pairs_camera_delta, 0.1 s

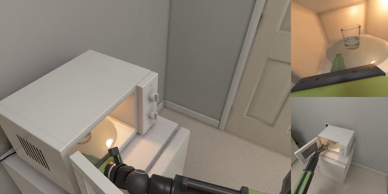R -221 217 815, -78 -13 61, 58 -52 63, 0. Camera 1602, 0 -77 -64

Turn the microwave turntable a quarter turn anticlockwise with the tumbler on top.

position x=+11 y=+1 z=+5 rotation rx=-0.3 ry=+0.1 rz=-0.3 grip=+1
